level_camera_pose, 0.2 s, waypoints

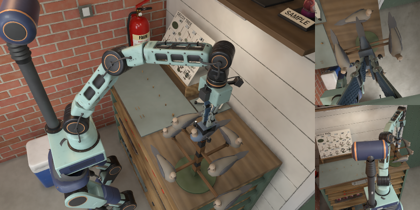R 185 699 602, 0 100 -1, 49 -1 -87, 11. Base. Camera 1092, 0 72 70, 100 0 0
R546675400500600499549499413011 B500500500

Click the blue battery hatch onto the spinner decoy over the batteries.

R546676400499600498549499413000
